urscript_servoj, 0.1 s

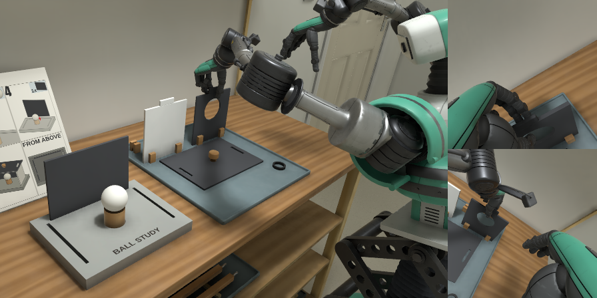R joints 141 13 -83 96 -91 97 -97, 454 77 1098, 0 0 -100, 100 0 0, 96, tips 15 -12 123, 21 106 124, 4 106 125, -13 107 122, -28 104 102. L joints -46 134 65 90 88 -55 54, 664 187 948, 1 -18 -98, -100 -8 0, 20, tips 16 -28 125, 24 -62 125, 7 -64 125, -10 -40 66, -21 -39 60. Torso joints 143. Base. Camera -208 1022 1395, 61 -64 -47, -67 -73 12
servoj([2.4537, 0.2273, -1.4424, 1.6820, -1.5823, 1.6952, -1.6889]) # right
rq_move(0) # right
set_thumb([0.015, -0.012, 0.123]) # right
set_index([0.021, 0.106, 0.124]) # right
set_middle([0.004, 0.106, 0.125]) # right
set_ring([-0.013, 0.107, 0.122]) # right
set_little([-0.028, 0.104, 0.102]) # right
servoj([-0.7955, 2.3360, 1.1281, 1.5718, 1.5320, -0.9539, 0.9494]) # left
rq_move(203) # left
set_thumb([0.016, -0.028, 0.125]) # left
set_index([0.024, -0.062, 0.125]) # left
set_middle([0.007, -0.064, 0.125]) # left
set_ring([-0.010, -0.040, 0.066]) # left
set_little([-0.021, -0.039, 0.060]) # left
set_torso([0.143])
set_base([0.000, 0.000, 0.0000])

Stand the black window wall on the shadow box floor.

servoj([-0.8022, 2.3338, 1.1195, 1.5783, 1.5208, -0.9409, 0.9585]) # left
rq_move(224) # left
set_thumb([0.015, -0.033, 0.125]) # left
set_index([0.024, -0.057, 0.125]) # left
set_middle([0.007, -0.058, 0.125]) # left
set_little([-0.022, -0.039, 0.059]) # left
set_base([0.000, 0.000, 0.0001])
